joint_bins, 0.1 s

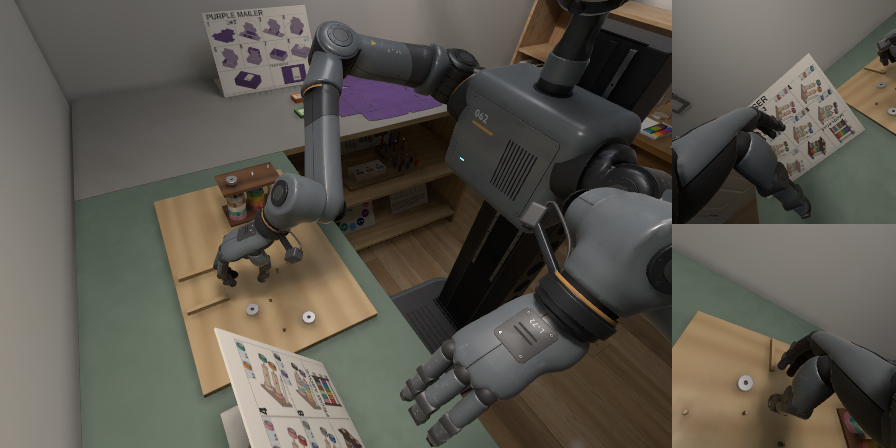R joints 98 41 -104 96 64 -69 107, 658 -48 86, -1 -1 -100, 93 -38 -1, 39, tips 17 19 124, 26 74 124, 6 74 124, -13 40 67. L joints 19 73 10 131 70 -96 41, 499 322 269, 0 0 -100, -100 0 0, 96, tips 17 13 122, 29 -106 123, 6 -107 125, -18 -107 121. Torso joints 573. Base. Camera 707 388 660, -34 -62 -71, -90 44 5

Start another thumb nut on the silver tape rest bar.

126 124 127 124 125 136 119 102 128 128 128 128 128 128 128 128 128 128 128 128 128 128 128 128 128 128 128 255 128 128 128 128 128 128 128 128 128 128 128 128 128 128 128 128
